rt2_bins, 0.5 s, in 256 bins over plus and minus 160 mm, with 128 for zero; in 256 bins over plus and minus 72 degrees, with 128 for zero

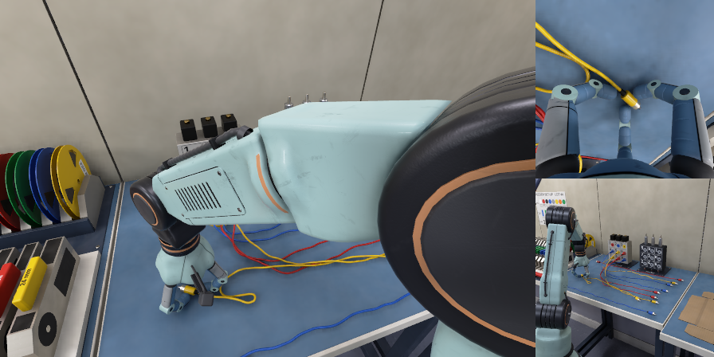R 378 237 -1, 2 4 -100, 25 97 5, 26, tips 0 -21 132, 18 11 133, -18 11 132. Base. Head -18 38. Camera 76 183 488, 75 -24 -62, -31 -95 0

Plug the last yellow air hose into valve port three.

0 128 128 128 128 128 128 229 128 132 128 123 124 128 133 125 128 128 128 128 128 128
